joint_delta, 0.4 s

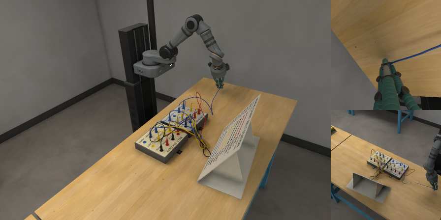R joints -3 0 36 110 -130 -48 146, 562 148 47, -4 40 -92, 33 -86 -39, 15. Torso joints 764. Base. Camera 1163 -1201 832, -53 64 -56, 79 61 -5

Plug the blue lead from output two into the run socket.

R534504363542400499429485 B500500500
